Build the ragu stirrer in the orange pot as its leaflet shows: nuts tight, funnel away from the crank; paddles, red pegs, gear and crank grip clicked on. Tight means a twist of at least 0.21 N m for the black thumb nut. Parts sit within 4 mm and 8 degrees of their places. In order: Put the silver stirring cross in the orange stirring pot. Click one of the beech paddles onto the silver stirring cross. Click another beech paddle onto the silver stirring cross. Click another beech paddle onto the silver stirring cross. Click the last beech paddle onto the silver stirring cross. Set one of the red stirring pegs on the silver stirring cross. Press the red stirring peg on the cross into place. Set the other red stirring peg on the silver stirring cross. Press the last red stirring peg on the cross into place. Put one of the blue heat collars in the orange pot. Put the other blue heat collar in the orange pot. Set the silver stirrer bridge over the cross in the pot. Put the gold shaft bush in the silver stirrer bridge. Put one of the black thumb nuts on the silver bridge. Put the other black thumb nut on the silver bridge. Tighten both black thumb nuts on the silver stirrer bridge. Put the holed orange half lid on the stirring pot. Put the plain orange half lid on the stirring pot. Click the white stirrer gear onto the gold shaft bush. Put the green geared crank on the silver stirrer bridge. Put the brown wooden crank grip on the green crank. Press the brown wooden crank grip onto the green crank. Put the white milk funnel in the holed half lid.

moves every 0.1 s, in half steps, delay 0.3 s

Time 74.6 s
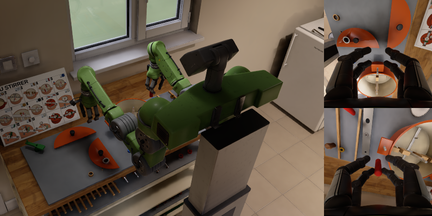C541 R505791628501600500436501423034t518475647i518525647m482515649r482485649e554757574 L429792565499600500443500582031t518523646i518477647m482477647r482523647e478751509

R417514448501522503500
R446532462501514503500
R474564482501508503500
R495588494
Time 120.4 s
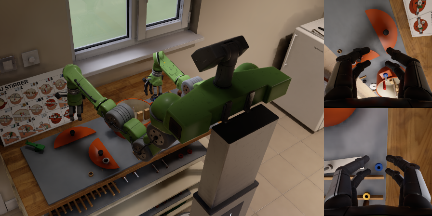C541 R506829659487599490443501582037t518473647i518526647m482526647r482473646e558765601 L414791567500600500492500600037t518527647i518474647m482474647r482527646e472748520

hold
hold
Rm500489500r500511500
hold
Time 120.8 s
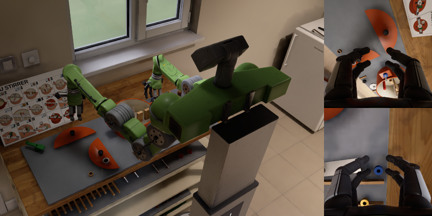C541 R506834659486599490443501582037t518473647i518526647m482526646r482473646e558764601 L414791567500600500492500600037t518527647i518474647m482474647r482527646e472748520

Rm500490500r500510500
Rr500505500
Rm500494500r500507500
Rm500492499r500510499
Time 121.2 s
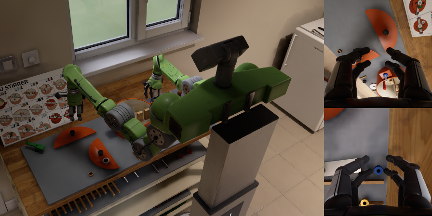C541 R506834659486599490443500582037t518473647i518526647m482519647r482480647e558764601 L414791567500600500492500600037t518527647i518474647m482474647r482527646e472748520

Rm500489498r500513498
R503500495m500487496r500515496
Rm500486494r500516494
Rm500487494r500514494
hold
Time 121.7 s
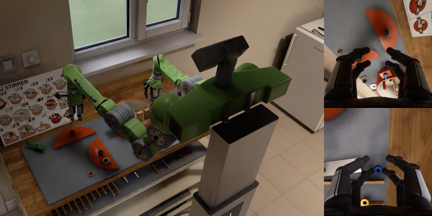C541 R506833659486599490443500582037t518473647i518526647m482517648r482483649e558764601 L414791567500600500492500600037t518527647i518474647m482474647r482527646e472748520

hold
R503482495
R504460491500498500500
R505430472500490500500
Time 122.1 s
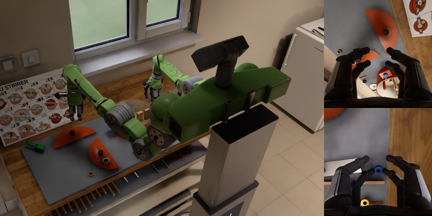C541 R506834659487599490443500582037t518473647i518526647m482517647r482484648e558764601 L414791567500600500492500600037t518527647i518474647m482474647r482527646e472748520

R506410453500484500500
R503426453500484500500
R502452465498488499500
R504466473497490498500
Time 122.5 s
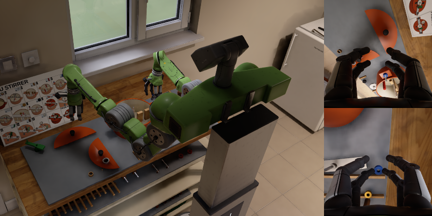C541 R506823655487599490439500579037t518473647i518526647m482517647r482484648e558768599 L414791567500600500492500600037t518527647i518474647m482474647r482527646e472748520

R504468476498490499500
R504468476498492499500
R503466475498492499500
R504466473498490499500
